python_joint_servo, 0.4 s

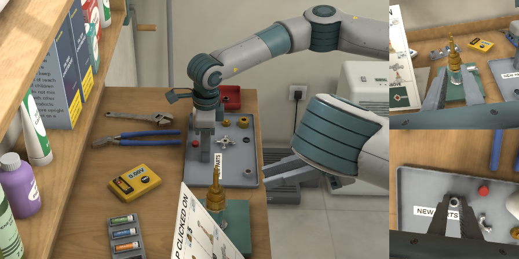R joints 89 24 -94 69 -90 86 -144, 741 -171 858, 0 -1 -100, 15 -99 0, 19. L joints 112 6 -118 137 46 -109 142, 566 44 1010, 90 14 -42, 16 -99 0, 26. Torso joints 642. Base. Camera 554 853 1775, 16 -76 -62, -98 -20 -1
right.servo_j([1.547, 0.416, -1.635, 1.199, -1.571, 1.495, -2.513])
right.gripper.move(0.019)
left.servo_j([1.961, 0.096, -2.055, 2.398, 0.798, -1.894, 2.487])
left.gripper.move(0.026)
torso.move(0.642)
base.move(0.000, 0.000, 0.000)

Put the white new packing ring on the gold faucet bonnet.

right.servo_j([1.651, 0.402, -1.596, 1.210, -1.510, 1.604, -2.488])
right.gripper.move(0.000)
